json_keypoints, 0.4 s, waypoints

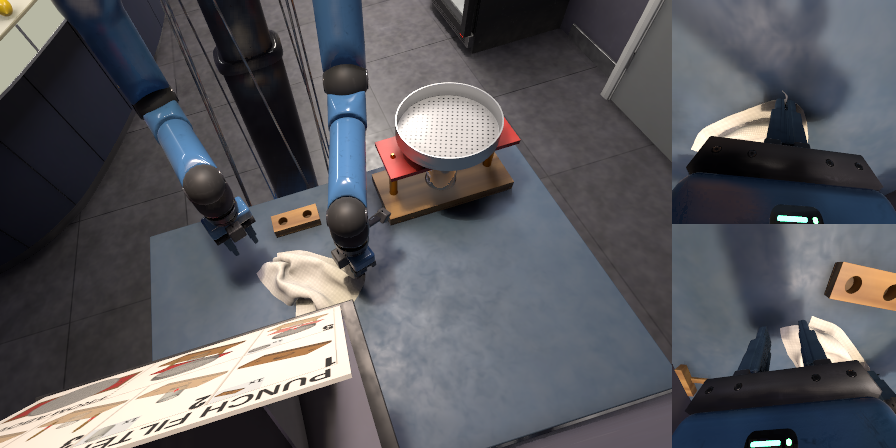R 340 -135 91, 0 0 -100, -34 94 0, 40. L 463 100 32, 0 0 -100, 97 26 0, 2. Base. Camera 872 53 886, -54 3 -84, 26 95 -13
{"right": {"points": [340.3, -134.9, 211.4, 350.6, -163.2, 91.4, 330.1, -106.4, 91.4]}, "left": {"points": [463.3, 100.3, 151.7, 473.5, 103.3, 31.7, 452.1, 97.5, 31.7]}, "base": [0.0, 0.0, 0.000]}

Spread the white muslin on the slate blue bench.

{"right": {"points": [367.5, -123.7, 205.5, 387.3, -146.4, 85.5, 347.9, -100.7, 85.5]}, "left": {"points": [463.3, 100.2, 151.5, 475.0, 103.6, 31.4, 450.8, 97.2, 31.5]}, "base": [0.1, -0.2, 0.000]}
